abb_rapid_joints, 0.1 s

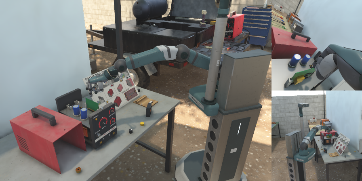R joints -85 56 48 19 10, 113 834 251, -7 36 -93, 22 92 34, 0, tips 23 46 81, 17 49 125, 6 44 76. Torso joints 568. Base. Camera -975 875 816, 86 -24 -46, -28 -96 -2
MoveAbsJ [-84.9,55.8,47.7,19.1,9.9], vmax, fine, tool0;
g_MoveTo 0.0;
Set_thumb [22.9,45.7,81.1];
Set_index [16.9,49.4,125.0];
Set_middle [5.9,43.8,75.8];
Set_torso [567.8];
Set_base [0.0,0.0,0.0];

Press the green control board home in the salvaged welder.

MoveAbsJ [-84.9,56.1,47.8,18.8,9.9], vmax, fine, tool0;
Set_thumb [20.8,43.7,79.8];
Set_index [17.1,47.8,124.0];
Set_middle [5.7,43.8,74.1];
Set_base [-0.1,0.0,0.0];
